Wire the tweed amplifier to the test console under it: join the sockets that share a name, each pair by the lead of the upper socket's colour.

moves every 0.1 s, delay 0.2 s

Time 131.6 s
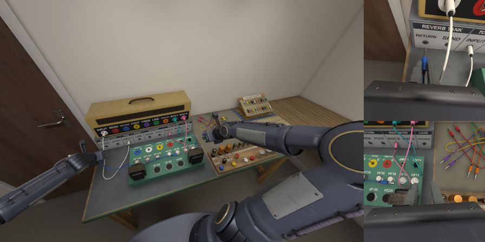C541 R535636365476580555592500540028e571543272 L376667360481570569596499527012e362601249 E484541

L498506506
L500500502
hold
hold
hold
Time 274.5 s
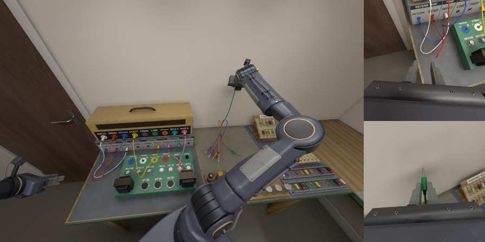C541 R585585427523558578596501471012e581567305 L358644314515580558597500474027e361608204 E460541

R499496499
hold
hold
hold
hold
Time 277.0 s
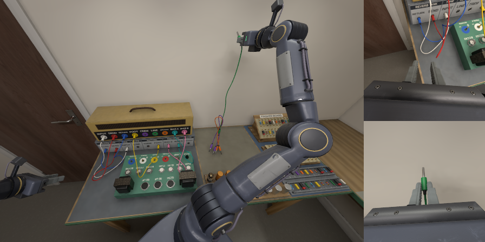C541 R568523415477515596597500523012e583569303 L358644314515580558597500474027e361608204 E460541

R497488494503497500500
hold
hold
hold
hold
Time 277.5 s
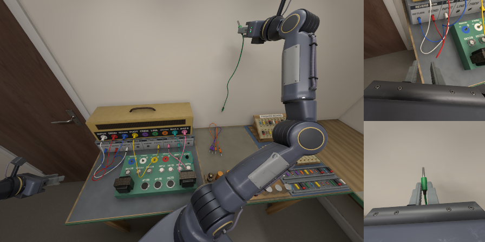C541 R565515412471510595596500529012e582569306 L358645314515580558597500475027e361608204 E460541

hold
hold
hold
hold
hold
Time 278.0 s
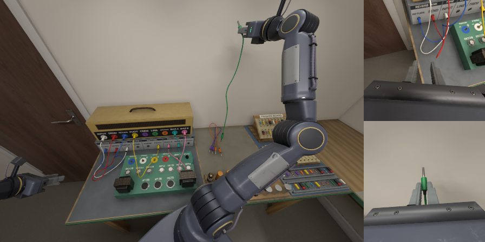C541 R565516412471510595596500529012e582569306 L358645314515580558597500475027e361608204 E460541

hold
hold
hold
hold
hold
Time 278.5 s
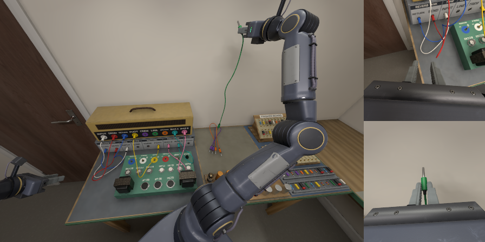C541 R565516412471510595596500529012e582569306 L358645314515580558597500475027e361608204 E460541

hold
hold
hold
hold
hold
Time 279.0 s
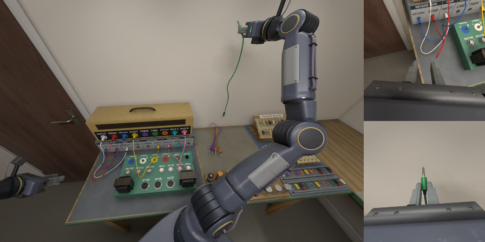C541 R565516412471510595596500529012e582569306 L358645314515580558597500475027e361608204 E460541

hold
hold
hold
hold
hold
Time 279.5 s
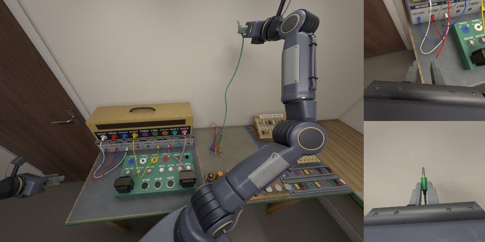C541 R565516412471510595596500529012e582569306 L358645314515580558597500475027e361608204 E460541

hold
hold
hold
hold
hold
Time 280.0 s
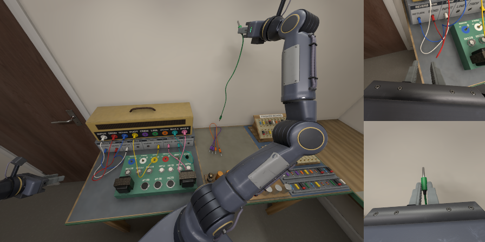C541 R565516412471510595596500529012e582569306 L358645314515580558597500475027e361608204 E460541

hold
hold
hold
hold
hold
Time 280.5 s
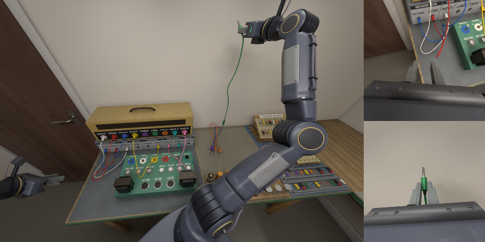C541 R565516412471510595596500529012e582569306 L358645314515580558597500475027e361608204 E460541

hold
hold
hold
hold
hold
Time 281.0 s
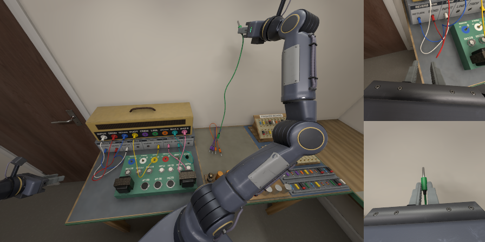C541 R565516412471510595596500529012e582569306 L358645314515580558597500475027e361608204 E460541

hold
hold
hold
hold
hold
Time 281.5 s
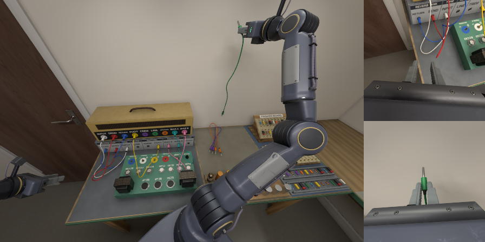C541 R565516412471510595596500529012e582569306 L358645314515580558597500475027e361608204 E460541

hold
hold
hold
hold
hold
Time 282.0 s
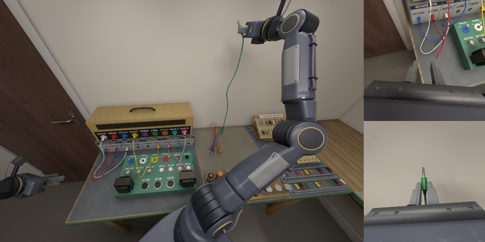C541 R565516412471510595596500529012e582569306 L358645314515580558597500475027e361608204 E460541

hold
hold
hold
hold
hold
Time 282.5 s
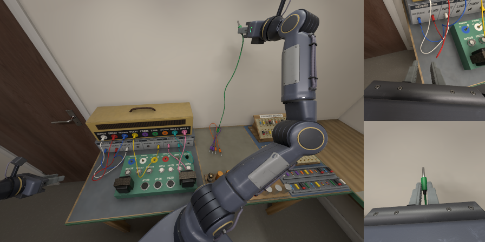C541 R565516412471510595596500529012e582569306 L358645314515580558597500475027e361608204 E460541

hold
hold
hold
hold
hold
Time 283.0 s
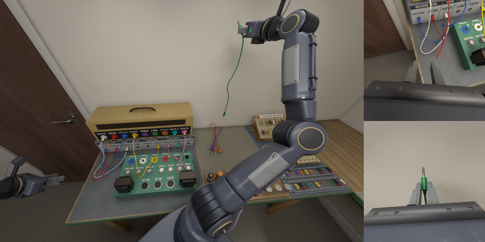C541 R565516412471510595596500529012e582569306 L358645314515580558597500475027e361608204 E460541

hold
hold
hold
hold
hold
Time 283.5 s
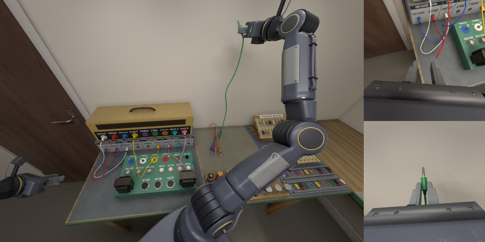C541 R565516412471510595596500529012e582569306 L358645314515580558597500475027e361608204 E460541

hold
hold
hold
hold
hold
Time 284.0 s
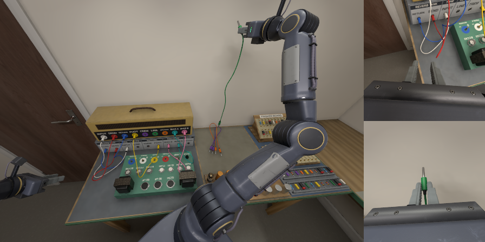C541 R565516412471510595596500529012e582569306 L358645314515580558597500475027e361608204 E460541

hold
hold
hold
hold
hold
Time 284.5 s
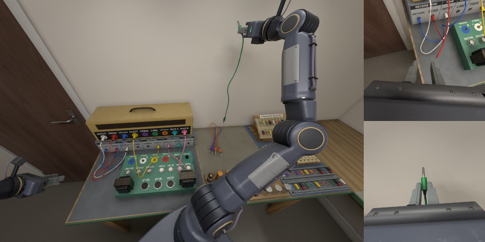C541 R565516412471510595596500529012e582569306 L358645314515580558597500475027e361608204 E460541

hold
hold
hold
hold
hold
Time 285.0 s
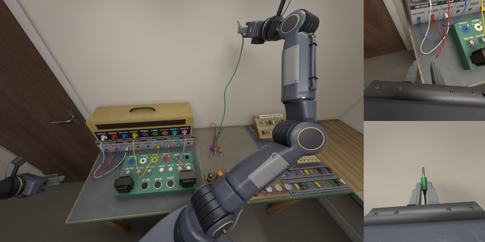C541 R565516412471510595596500529012e582569306 L358645314515580558597500475027e361608204 E460541

hold
hold
hold
hold
hold
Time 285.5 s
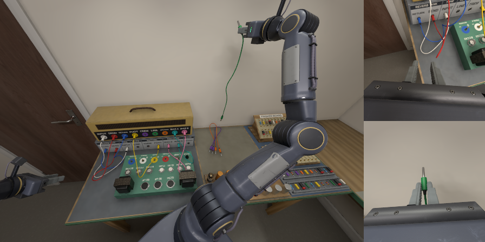C541 R565516412471510595596500529012e582569306 L358645314515580558597500475027e361608204 E460541

hold
hold
hold
hold
hold
